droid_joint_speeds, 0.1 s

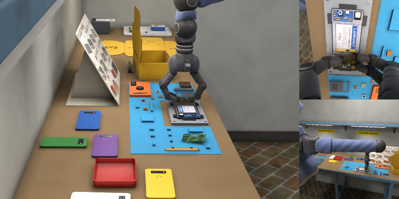R joints 86 55 -104 93 -73 -3 112, 762 -449 32, 0 0 -100, 96 27 0, 39, tips 0 -31 159, 15 30 160, -15 30 160. Torso joints 749. Base. Camera 514 1229 622, 20 -92 -33, -97 -22 3

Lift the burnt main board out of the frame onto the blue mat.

[0.05, -0.08, 0.00, -0.01, -0.03, 0.04, -0.37, 0.84, 0.000, 0.000, 0.000, 0.000, 0.000, 0.000, 0.000, 0.000, 0.000, 0.000, 0.000, 0.000, 0.00]
